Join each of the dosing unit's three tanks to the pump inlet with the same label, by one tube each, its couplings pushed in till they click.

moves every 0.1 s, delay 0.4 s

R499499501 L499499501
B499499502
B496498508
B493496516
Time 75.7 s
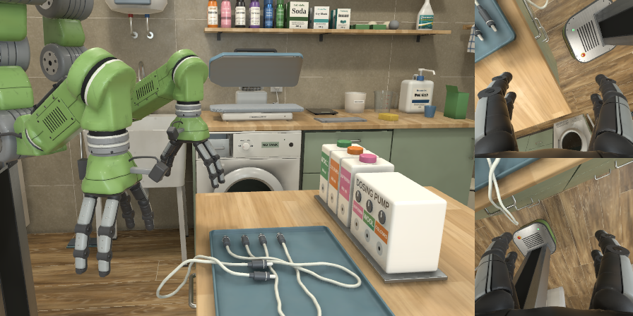C515 R454576401502600501477502403126t518426647i518574647m482574647r482426647e397541445 L473576487500600500407500536126t518574647i518426647m482426647r482574647e410541523

B489493524
B485491531
B482489538
B479487545
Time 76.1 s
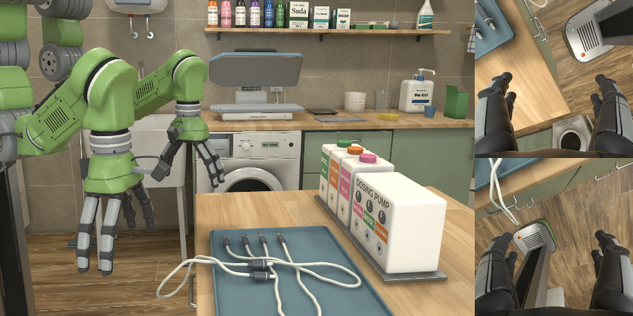C515 R455576402501600501479502402126t518426647i518574647m482574647r482426647e396541444 L472576488500600500406500535126t518574647i518426647m482426647r482574647e409541523

B476484552
B474483559
R499500499 L499500499 B472481564
B469479569
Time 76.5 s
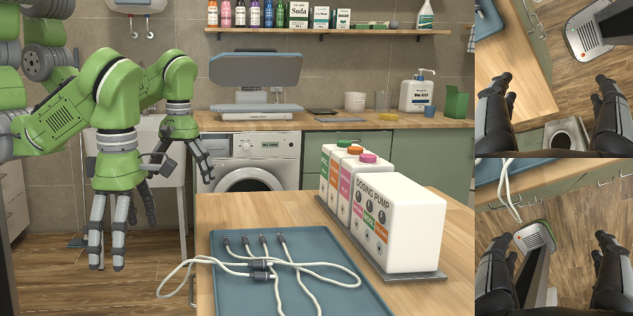C515 R456576405502600501489502401126t518426647i518574647m482574647r482426647e395541442 L465576492500600500403500525126t518574647i518426647m482426647r482574647e400541521

B467478573
B466477577
B464476579
B463475582
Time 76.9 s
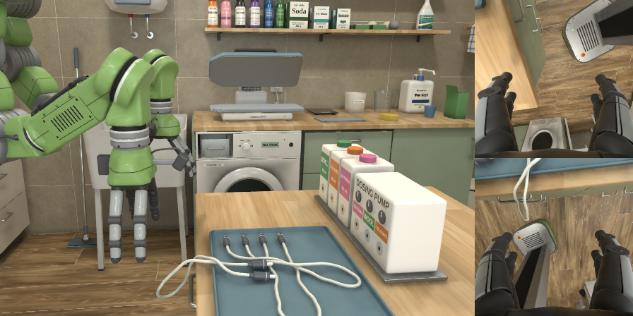C515 R460576411501600502507501400126t518426647i518574647m482574647r482426647e392541436 L452576498500600500400500507126t518574647i518426647m482426647r482574647e384541515

B463474584
B463474585
B462474583
B463474582
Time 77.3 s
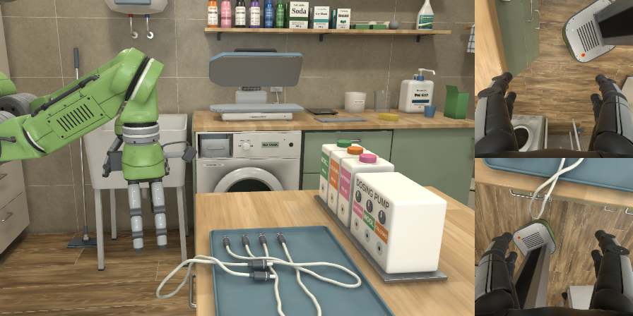C515 R462576419501600502530501405126t518426647i518574647m482574647r482426647e391541429 L434576503500600500401500484126t518574647i518426647m482426647r482574647e365541504

B464475581
B465476580
B466477577
B468478572
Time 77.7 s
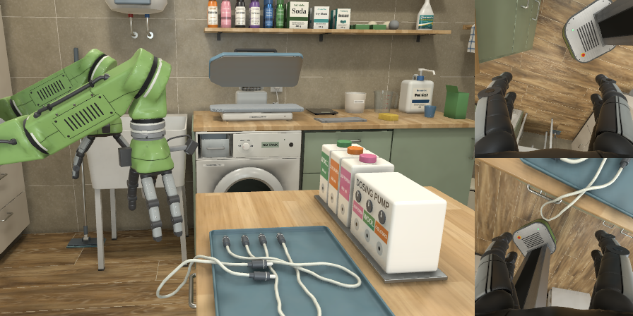C515 R462576428500600502553501415126t518426647i518574647m482574647r482426647e391541420 L415576502500600500408500460126t518574647i518426647m482426647r482574647e347541486

B469480567
B471482562
B474483556
B478485551
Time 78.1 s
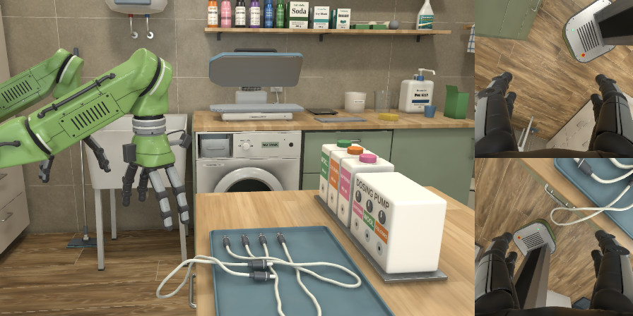C515 R461576437500600502571502430126t518426647i518574647m482574647r482426647e393541412 L397576498500600500420500440126t518574647i518426647m482426647r482574647e335541466

B480487545
B483490536
B486492529
B490494522
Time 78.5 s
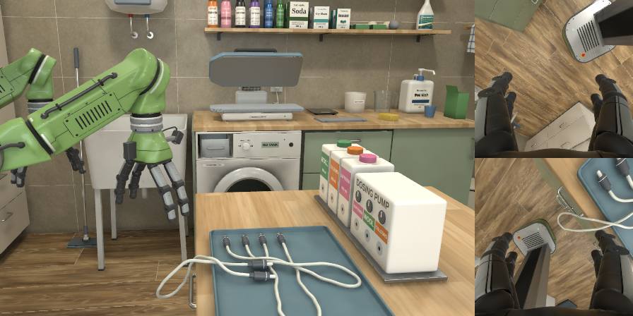C515 R458576443499600502583502444126t518426647i518574647m482574647r482426647e396541406 L384576491500600500433500426126t518574647i518426647m482426647r482574647e329541448

B494496514
hold
hold
hold
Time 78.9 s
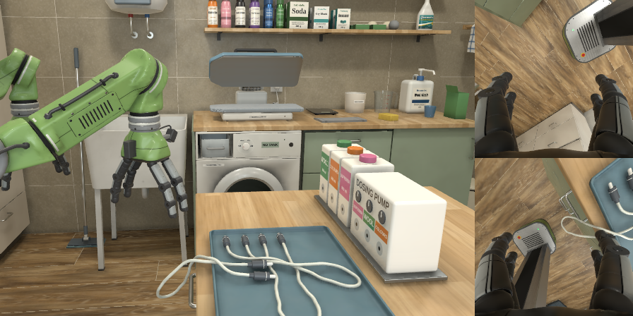C515 R456576446499600502588502453126t518426647i518574647m482574647r482426647e398541403 L378576487500600500441500419126t518574647i518426647m482426647r482574647e327541437

hold
hold
hold
R503499496499498499500t500502500i500498500m500498500r500502500
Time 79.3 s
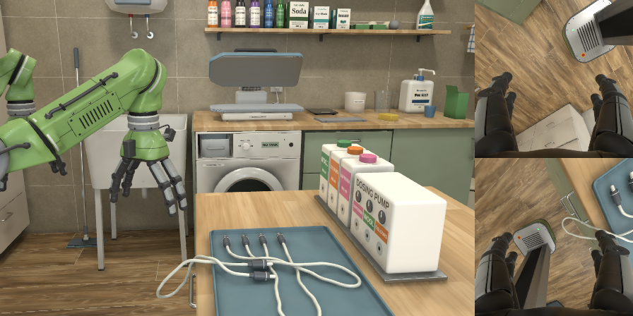C515 R456576447499600502589502454126t518426647i518574647m482574647r482426647e399541402 L377576486500600500442500419126t518574647i518426647m482426647r482574647e326541435

R508500494497496497500t500508500i500492500m500492500r500508500
R516500490495493495500t500512500i500488500m500488500r500512500
R524500486493490492500t500510500i500489500m500489500r500511500
R534500481490486489500t500508499i500490499m500490499r500511499
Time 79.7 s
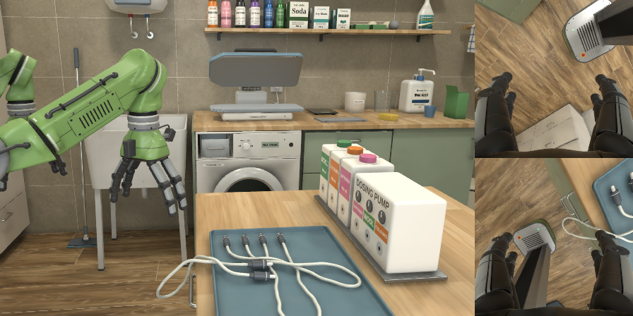C515 R456576447499600502589501454126t518426647i518574647m482574647r482426647e399541402 L377576486500600500442500419126t518574647i518426647m482426647r482574647e326541435

R542499477486483487500t500506500i500489500m500489500r500511500
R548495475484480486500t500505500i500489500m500489500r500511500
R551492475482478486500t500506500i500488500m500488500r500512500
R551489476481478486500t500507500i500489500m500489500r500511500
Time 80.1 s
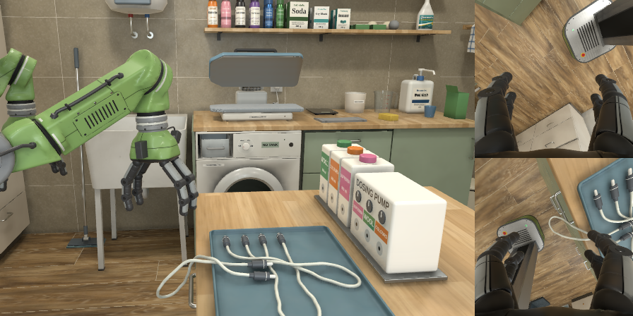C515 R465577442509599494594490466105t518439647i518560647m482560647r482440647e401541404 L377576486500600500442500419126t518574647i518426647m482426647r482574647e326541435

R551485478480478487500t500508500i500488500m500488500r500512500
R550482481480479488500t500509500i500488500m500488500r500512500
R549479483479479488500t500509500i500488500m500488500r500512500
R547477485478479488500t500509500i500488500m500488500r500512500
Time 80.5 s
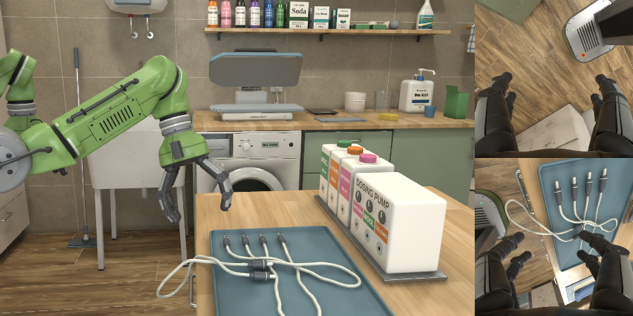C515 R487575432532592477595467501083t518447647i518546647m482546647r482454647e405544407 L377576486500600500442500419126t518574647i518426647m482426647r482574647e326541435

R546475487477480488500t500510500i500488500m500488500r500512500
R544473490477480489500t500512500i500494500m500494500r500506500e509499503
R542472493477480490500t500512500i500495500m500495500r500505500e508499503
R540471496476481490500t500512500e509500503
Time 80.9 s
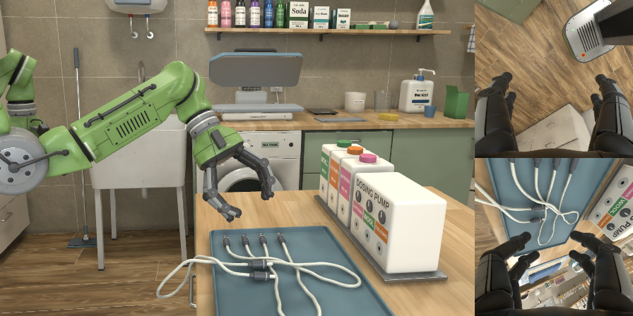C515 R510567424555576465582459540058t518458647i518532647m482532647r482468647e411545410 L377576486500600500442500419126t518574647i518426647m482426647r482574647e326541435

R539470498475482490500t500506499i500488497m500488497r500512497e510500503
R537469501475482490500t500502500i500499500m500499500r500501500
R535469503474483491500t500501500
R531470506474484491500r500495501
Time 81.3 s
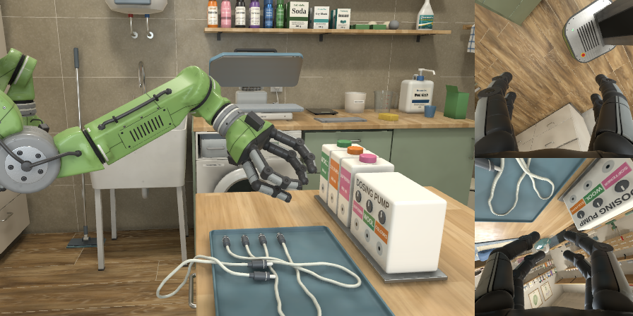C515 R530555420576553462559468574034t518473647i518523647m482523647r482477647e415545412 L377576486500600500442500419126t518574647i518426647m482426647r482574647e326541435

R529470508474484491500
R527470511473484490500t500501500
R524471512473484490500
R521473514473485491500
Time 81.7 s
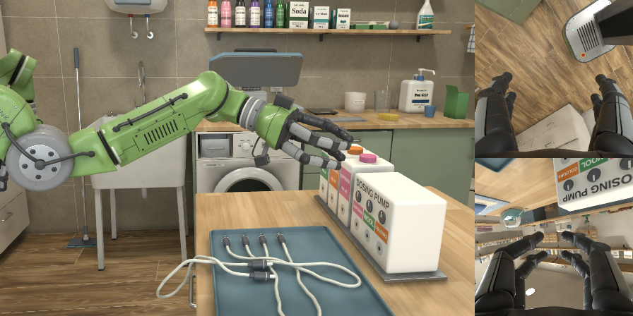C515 R546542422590529467536494593027t518477647i518520647m482520647r482480647e421545414 L377576486500600500442500419126t518574647i518426647m482426647r482574647e326541435

R520474516473486490500
R517476518473486490500
R514478519473486489500
R511480520473487489500
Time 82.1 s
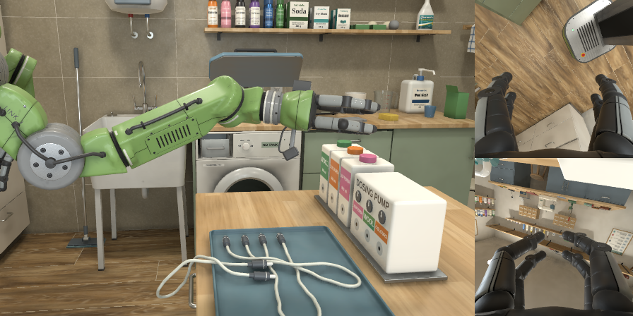C515 R558529427598506482515529595027t518479647i518521647m482521647r482478647e425544414 L377576486500600500442500419126t518574647i518426647m482426647r482574647e326541435

R509481520473487489500
R506484521473487488500
R503486520474488487500
R500489521474488487500
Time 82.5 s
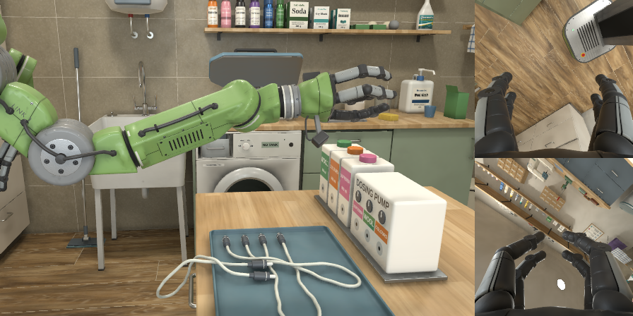C515 R566519436599488503505563578027t518479647i518521647m482521647r482478647e430542414 L377576486500600500442500419126t518574647i518426647m482426647r482574647e326541435

R498492521474488487500
R496496521474488486500
R494498520474487485500
R491500519474487485500
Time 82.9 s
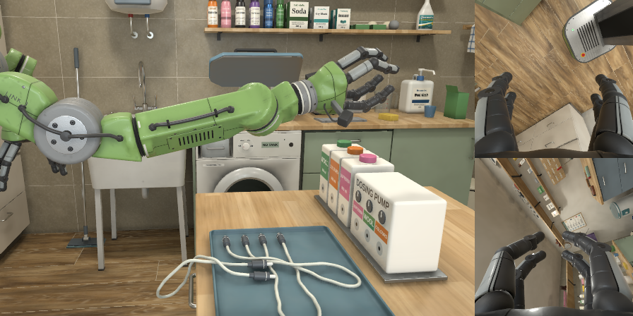C515 R569512446593476527508587549027t518479647i518521647m482521647r482478647e434533413 L377576486500600500442500419126t518574647i518426647m482426647r482574647e326541435

R489503517475487485500
R487506515475487484500
R485507513476487483500
R483510511477486483500
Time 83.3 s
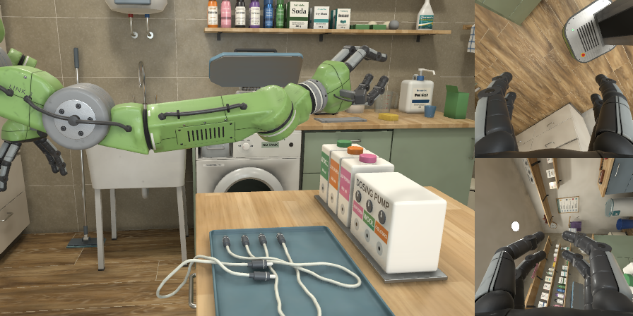C515 R567511456580472552523596516027t518479647i518521647m482521647r482478647e439527412 L377576486500600500442500419126t518574647i518426647m482426647r482574647e326541435

R481513508477486483500
R479515505478486482500
R478517503479485481500
R477518499479484481500
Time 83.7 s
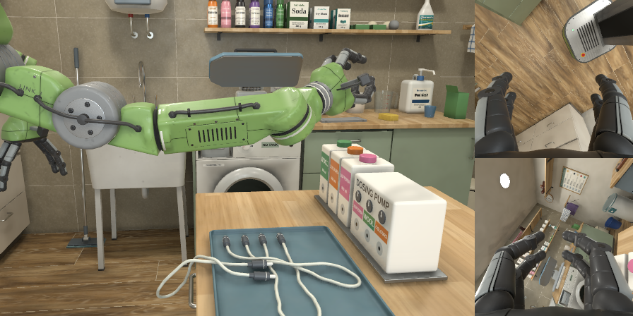C515 R561514463563477575546588488027t518479647i518521647m482521647r482478647e444526411 L377576486500600500442500419126t518574647i518426647m482426647r482574647e326541435

R476520496480483481500
R474522492480482481500
R473523488481482481500
R473524484482481481500
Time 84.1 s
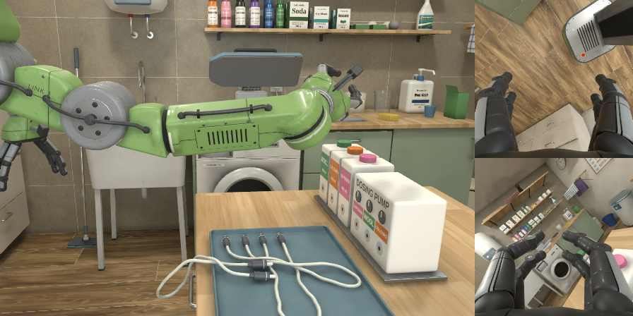C515 R552522466541489591571566476027t518479647i518521647m482521647r482478647e448526408 L377576486500600500442500419126t518574647i518426647m482426647r482574647e326541435

R473524481483480481500
R474524479485481482500
R476523478487482483500
R479521479489484486500
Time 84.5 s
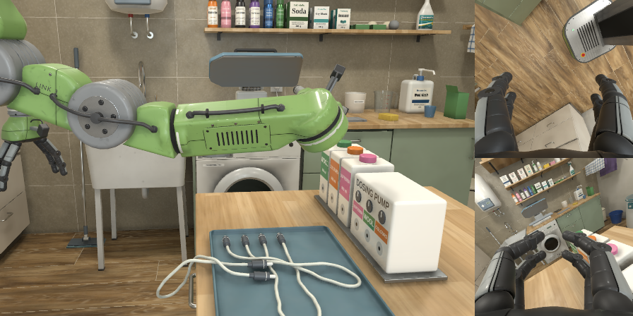C515 R541532462517508598592536482027t518479647i518521647m482521647r482478647e452525405 L377576486500600500442500419126t518574647i518426647m482426647r482574647e326541435

R483519483491487490500
R489515489494491494500
R494512494497495497500
R497508497
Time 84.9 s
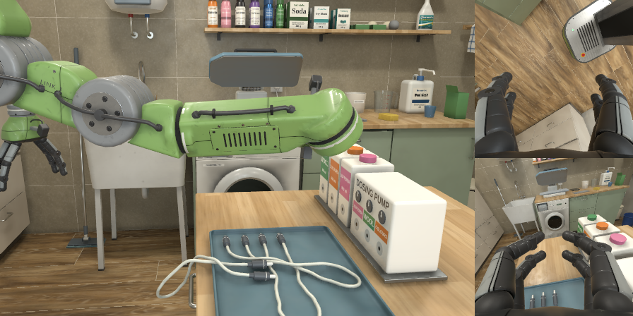C515 R530543453496526596600508502027t518479647i518521647m482521647r482478647e456523402 L377576486500600500442500419126t518574647i518426647m482426647r482574647e326541435

hold
hold
hold
R499499500500500499500
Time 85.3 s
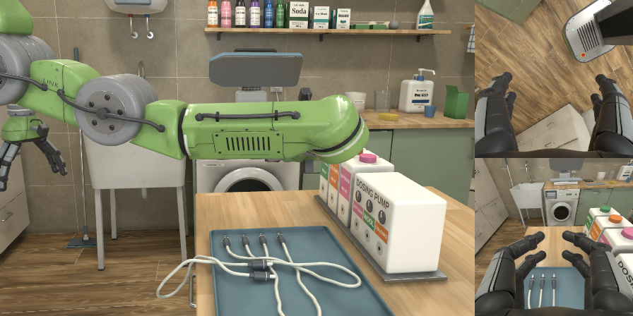C515 R526550449488533593599500513027t518479647i518521647m482521647r482478647e457523400 L377576486500600500442500419126t518574647i518426647m482426647r482574647e326541435

R499500500 L499500499
R498504499e501506500 L499504499e501505500
R498512499e501513500 L499512499e501513500
R499520499e501519500 L499520499e501520500
R499524499e502522500 L499525500e500524500
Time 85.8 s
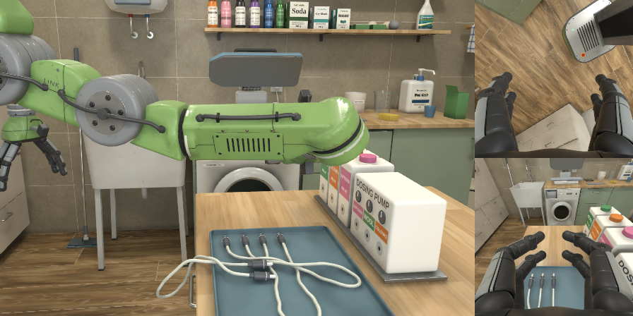C515 R526550449488534593599500513027t518479647i518521647m482521647r482478647e458523400 L377576486500600500442500419126t518574647i518426647m482426647r482574647e326541435

R499525499e502523500 L499526500e500525500
R499523499e501523500 L499523500e501523500
R499520500e501522500 L499520499e501521500
R498514499e501520500 L499515499e501518501
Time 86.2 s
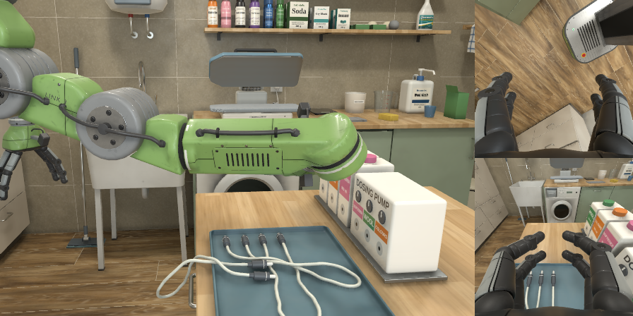C515 R526557449488534593599500513027t518479647i518521647m482521647r482478647e457528401 L377583486500600500442500419126t518574647i518426647m482426647r482574647e326546434

R498506499e501512500 L499507499e501510501
hold
hold
hold
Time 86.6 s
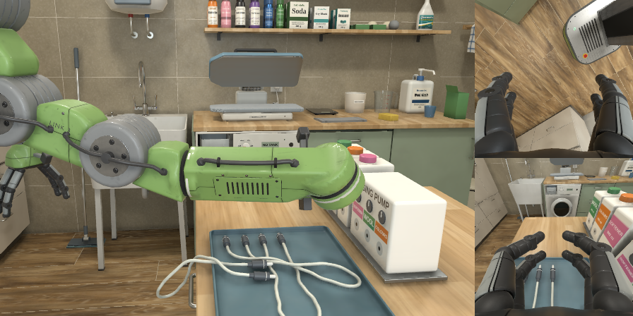C515 R526567449488534593599500513027t518479647i518521647m482521647r482478647e458538400 L377593486500600500442500419126t518574647i518426647m482426647r482574647e326556434

hold
R499503499
R498508499
R498517500
R497524500499500500500
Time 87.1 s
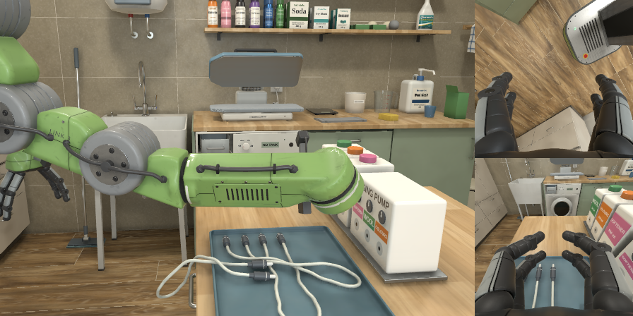C515 R526568449488534593599500513027t518479647i518521647m482521647r482478647e457541401 L377594486500600500442500419126t518574647i518426647m482426647r482574647e326558435

R497527499
R497526499
R498519499
R498511499
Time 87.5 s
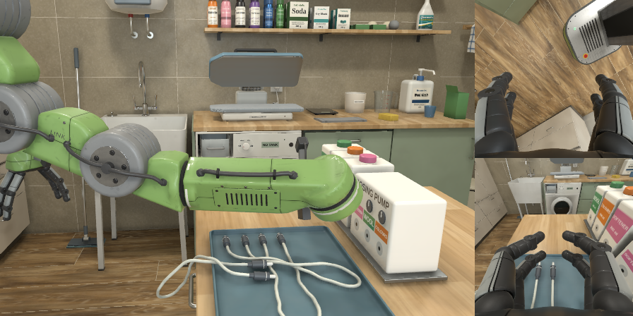C515 R526572449488534593599500513027t518479647i518521647m482521647r482478647e458542400 L377594486500600500442500419126t518574647i518426647m482426647r482574647e326558435

R498505499
hold
hold
hold
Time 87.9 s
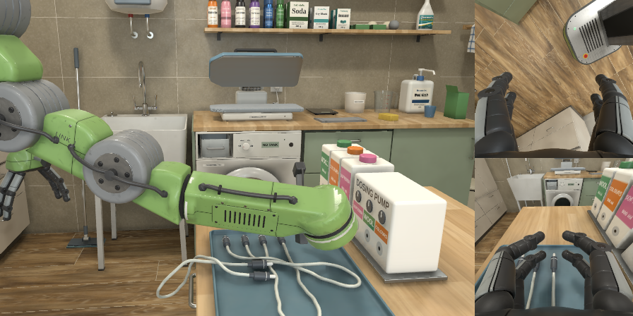C515 R525583449488534593599500513027t518479647i518521647m482521647r482478647e458544400 L377594486500600500442500419126t518574647i518426647m482426647r482574647e326558435

hold
hold
R498498499
hold
hold
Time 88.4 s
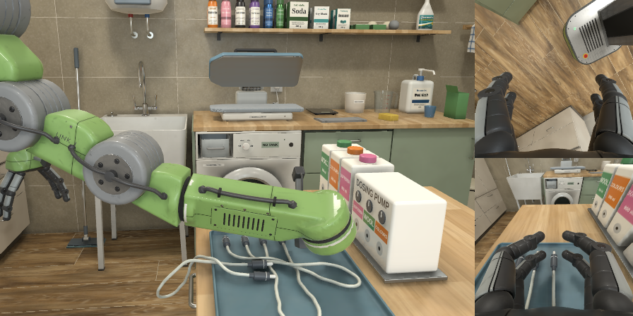C515 R525585449488535593599500513027t518479647i518521647m482521647r482478647e458544400 L377594486500600500442500419126t518574647i518426647m482426647r482574647e326558435

hold
R499503499t500502499i500497499m500497499r500503499
R499508499500501500500t500506498i500491497m500491497r500509497
R500515500501502501500t500501499i500497499m500497499r500502499
R500519500501502500500t500505499i500493498m500493498r500507498
R500517500t500498502i500504502m500504502r500497502
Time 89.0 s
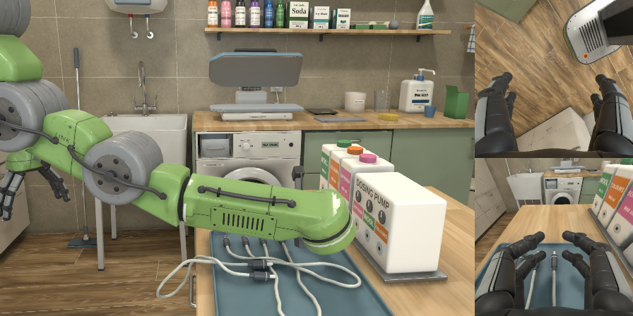C515 R525584449488535593599500513027t518479647i518521647m482521647r482478647e458545400 L377594486500600500442500419126t518574647i518426647m482426647r482574647e326558435

R499513499499501500500
R499509499t500497501
R499506499
R498503500
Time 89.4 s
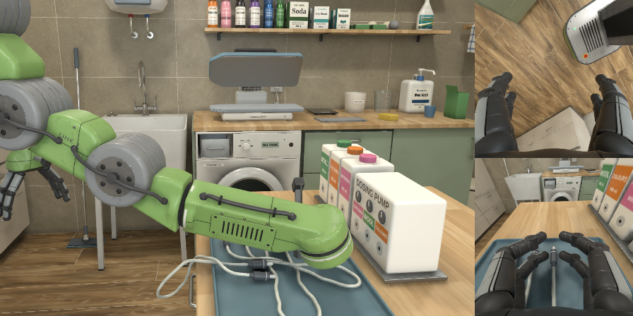C515 R525591449489534594599500511017t518482645i518515645m482515645r482484645e459545400 L377594486500600500442500419126t518574647i518426647m482426647r482574647e326558435

Rr500499500
R498503500
Rr500498500
Rm500502500
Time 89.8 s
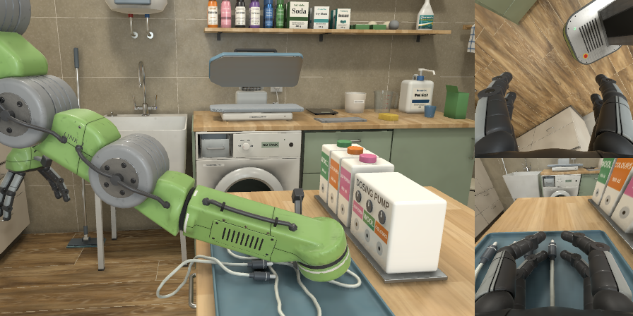C515 R526595449490534593599500510023t518480647i518519647m482518647r482481647e461546400 L377594486500600500442500419126t518574647i518426647m482426647r482574647e326558435

hold
R497501499r500498501
R497499498t500502500i500497500m500499501r500501501
Rt500505500i500494499m500496500r500504500
R498499499i500494500m500495500r500505500
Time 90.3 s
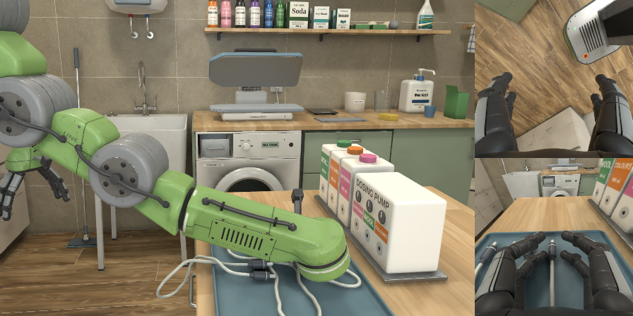C515 R526595449490534594599500510023t518480646i518519647m482518646r482481646e461546400 L377594486500600500442500419126t518574647i518426647m482426647r482574647e326558435

Rt500505500i500495500m500494500r500505500
Rt500505500i500495500m500494500r500505500
Rt500505500i500495500m500494500r500505500
Rt500505500i500495500m500498499r500501500
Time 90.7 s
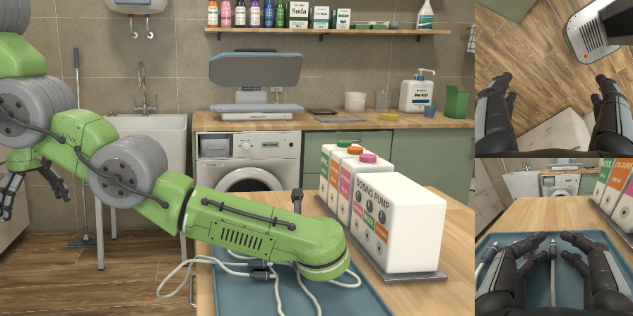C515 R526595449490534593599500510018t518483646i518517647m482519647r482482647e460546400 L377594486500600500442500419126t518574647i518426647m482426647r482574647e326558435

Rt500505500i500495500
Rt500505500i500495500
Rt500501499i500497498m500495498r500505498
Rt500506496i500489494m500486494r500514494
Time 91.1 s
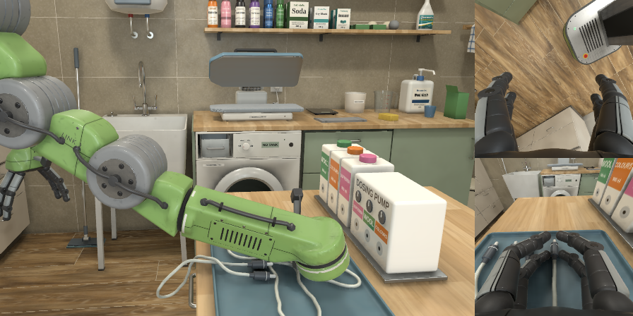C515 R525595449490534593599500510006t518489646i518511647m482515648r482486647e460546400 L377594486500600500442500419126t518574647i518426647m482426647r482574647e326558435

Rt500513492i500480488m500476489r500523489
Rt500517491i500475485m500471485r500528485
Rt500516491m500471485
hold
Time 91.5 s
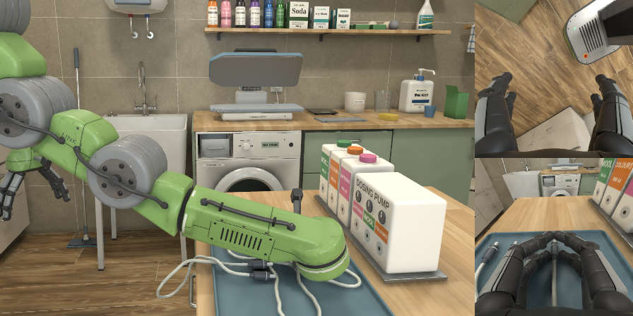C515 R525595449490534593599500510000t518493647i518507647m482515647r482486647e460546400 L377594486500600500442500419126t518574647i518426647m482426647r482574647e326558435

hold
R499492499
R499484500501501500500
R499474507500503500500
R497468518500506500500
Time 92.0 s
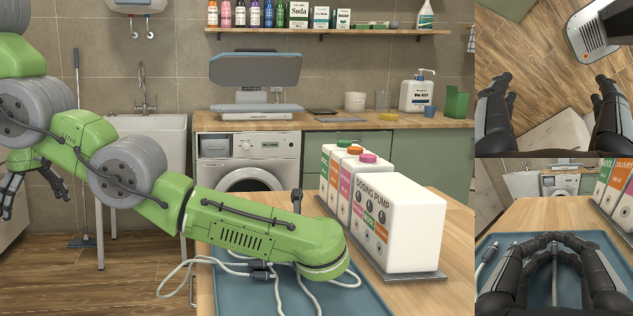C515 R525595449490534593599501510000t518495645i518505645m482513646r482488646e460546400 L377594486500600500442500419126t518574647i518426647m482426647r482574647e326558435

R497471533501511499500
R497480545501515499500
R500487546501518500500
R503490541501519500500
